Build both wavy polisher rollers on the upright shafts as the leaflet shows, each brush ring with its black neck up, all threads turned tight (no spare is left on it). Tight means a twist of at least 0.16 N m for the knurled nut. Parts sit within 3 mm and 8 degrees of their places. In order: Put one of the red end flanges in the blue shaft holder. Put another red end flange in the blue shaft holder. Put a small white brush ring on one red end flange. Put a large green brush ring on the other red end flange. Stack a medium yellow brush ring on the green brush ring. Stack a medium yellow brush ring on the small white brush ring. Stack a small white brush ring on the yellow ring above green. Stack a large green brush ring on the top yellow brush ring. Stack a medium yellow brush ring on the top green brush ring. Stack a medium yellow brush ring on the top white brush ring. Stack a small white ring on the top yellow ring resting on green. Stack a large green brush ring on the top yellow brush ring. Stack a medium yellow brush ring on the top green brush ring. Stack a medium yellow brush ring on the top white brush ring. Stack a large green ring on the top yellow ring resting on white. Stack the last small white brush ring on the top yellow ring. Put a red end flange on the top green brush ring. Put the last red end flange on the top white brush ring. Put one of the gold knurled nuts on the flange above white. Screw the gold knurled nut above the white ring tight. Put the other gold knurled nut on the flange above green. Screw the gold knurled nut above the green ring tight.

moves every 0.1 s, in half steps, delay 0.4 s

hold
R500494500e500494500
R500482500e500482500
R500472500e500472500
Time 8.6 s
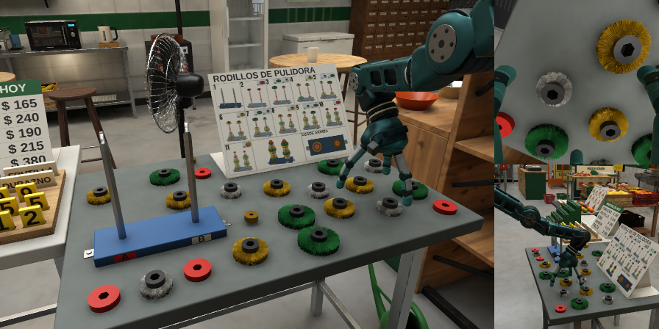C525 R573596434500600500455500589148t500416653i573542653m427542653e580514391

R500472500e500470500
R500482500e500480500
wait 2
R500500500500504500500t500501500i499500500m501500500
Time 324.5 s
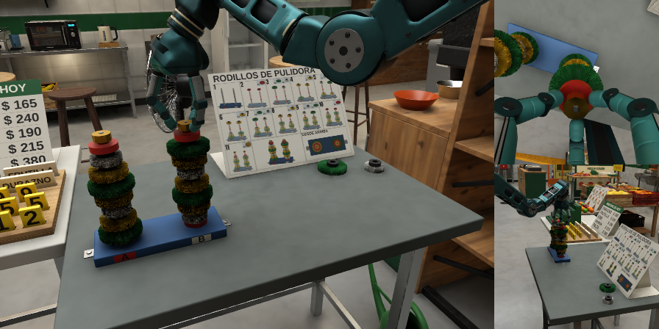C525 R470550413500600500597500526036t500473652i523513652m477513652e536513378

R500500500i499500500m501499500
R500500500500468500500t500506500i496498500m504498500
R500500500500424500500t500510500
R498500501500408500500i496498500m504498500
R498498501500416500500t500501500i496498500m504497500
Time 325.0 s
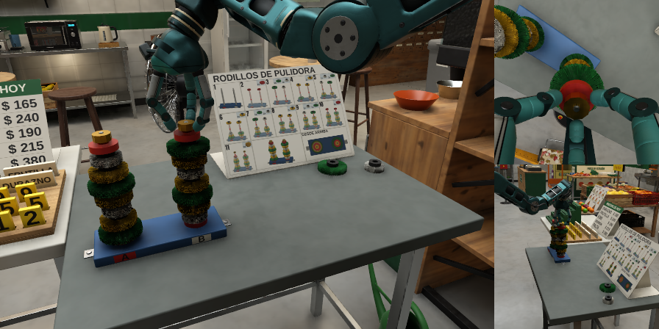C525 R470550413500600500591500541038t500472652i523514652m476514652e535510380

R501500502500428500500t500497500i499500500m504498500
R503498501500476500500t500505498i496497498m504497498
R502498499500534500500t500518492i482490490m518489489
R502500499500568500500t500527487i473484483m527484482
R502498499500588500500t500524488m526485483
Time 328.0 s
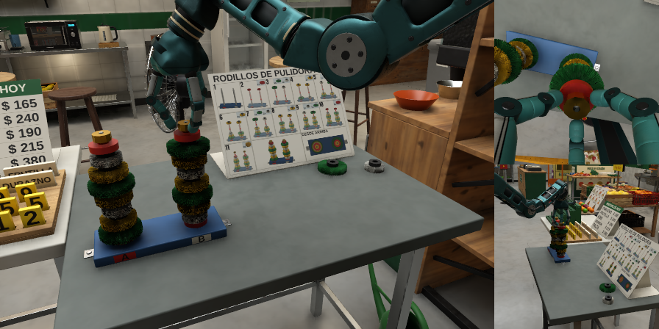C525 R470550413500600500599500513035t500474652i523513652m478513652e536514376

R502500499500600500500t500521489i474485484m526485483
R499500498500606500500t500530483i465480473m535480472
R497498499501570502500i467481475m533481474
R497498499501528502500i468482476
Ri469482477m531482475
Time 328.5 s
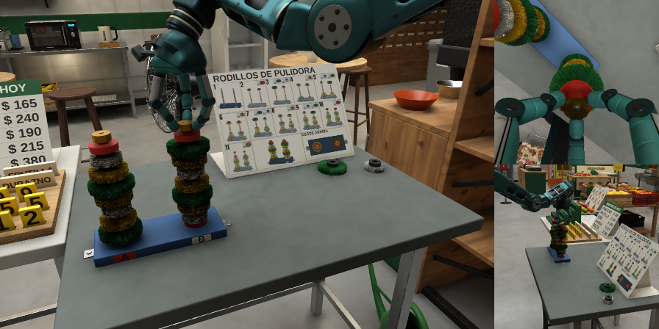C525 R470550413500600500582500558029t500476652i520512652m481511652e534509381

hold
R496496500502506499500t500524487i474485482m526485481
R497498499502542499500t500509496i489494495m511494494
R497498499500580500500t500499500i500500501m500500501
R496498502501566502500t500499500i501501500m499500500
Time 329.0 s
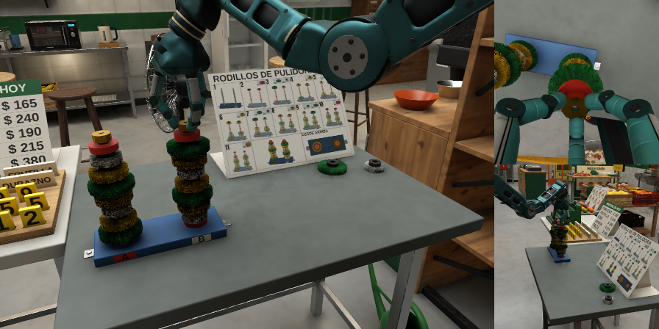C525 R470550413500600499600500501023t500478651i517510650m484509651e537515375

R496498502503530501500t500499500i501501500m499501500
R499500503t500498500i500500499m499501499
Ri500500499
Rt500500499
hold
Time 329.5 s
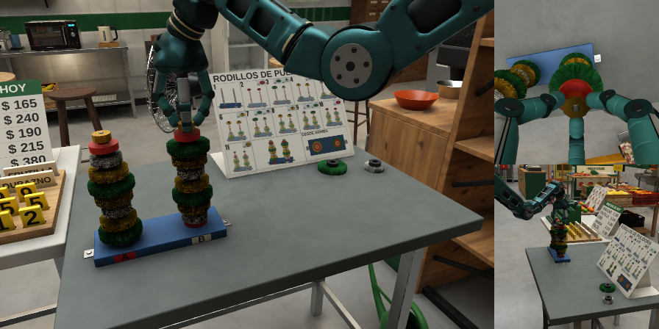C525 R470550412500600499594500467027t500476652i519511651m483510652e536518372

Rt500501500m501499499
hold
R500502500
R500504500m501499499
hold
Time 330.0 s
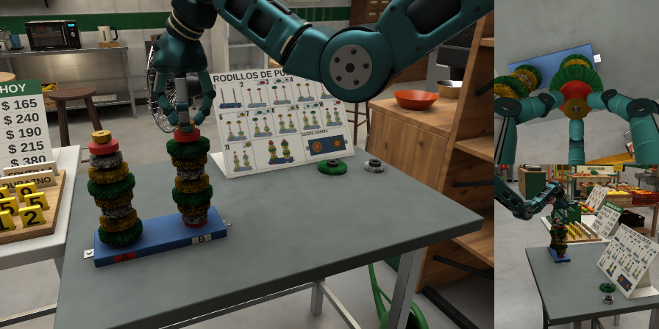C525 R470550413500600500592500461030t500475651i520511651m480511651e536518371

hold
hold
R500496500t500493501i507504501m492505501
R502480499499496498500t500487501i515509502m484509502
R506464494500490500500t500482501i519511502m479512502
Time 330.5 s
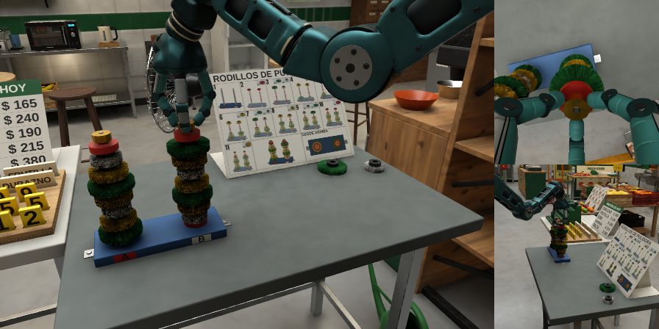C525 R470550413500600500592500461030t500475651i520511651m481511650e536518371

R524454478500480500500t500480500i518511501m481511501
R544454459500470500500t500483500i514508500m485509500
R557464445500464500500i509505500m491505500
R565480436499462498500
R565494436499464498500
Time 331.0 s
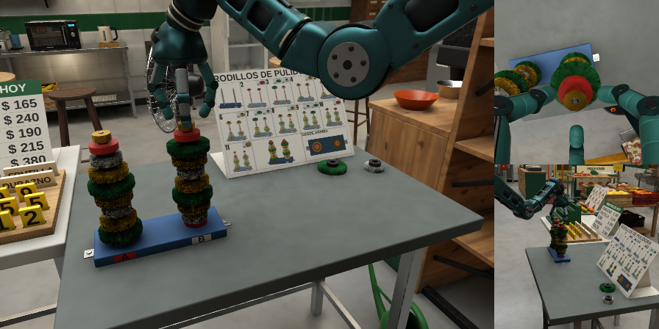C525 R471545412500600500594500466063t500460653i534520653m465520652e536517372

R561502440497466499500
R547506452496474497500
R530506468498482496500
R516504483499490498500
hold
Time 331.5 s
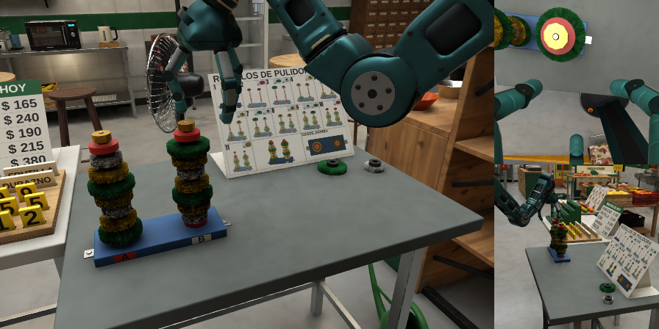C525 R486539397499600501600501498089t500447652i546526653m454527653e543525368

hold
hold
hold
hold
hold
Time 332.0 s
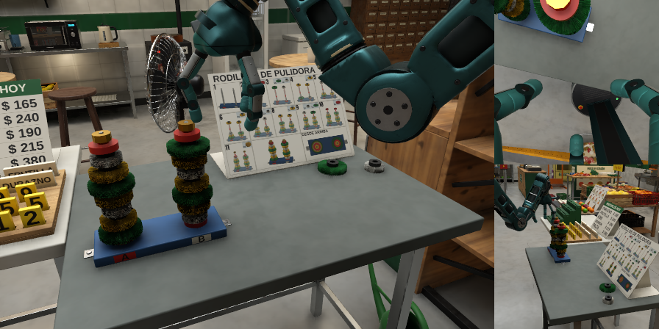C525 R492539391500600501600500509089t500447652i546526653m454527653e547529365

hold
hold
hold
hold
hold
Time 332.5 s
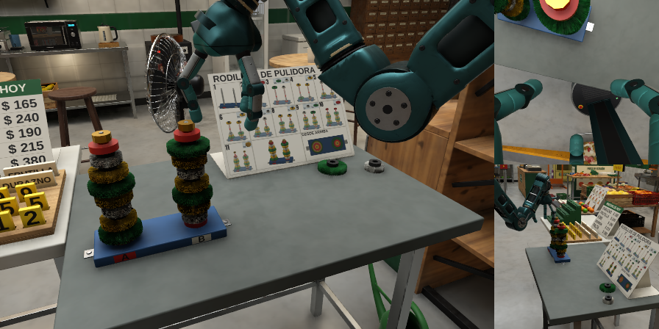C525 R492539391500600500600500509089t500447652i546526653m454527653e547529365

hold
hold
hold
hold
hold
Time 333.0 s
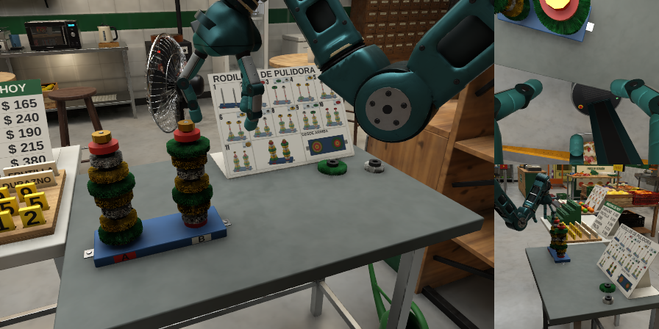C525 R492539391500600500600500509089t500447652i546526653m454527653e547529365

done
